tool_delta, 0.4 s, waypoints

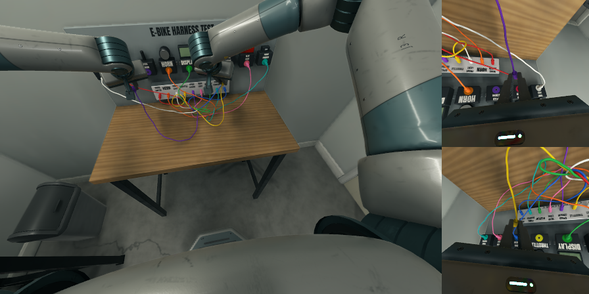R 11 350 616, 22 71 67, -95 0 31, 12. L -370 350 571, -37 71 60, -85 0 -52, 12. Base. Camera 555, 0 81 59, 100 0 0

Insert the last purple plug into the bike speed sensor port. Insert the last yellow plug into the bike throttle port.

R460571530466500467488 L463440525526500525488 B500500500
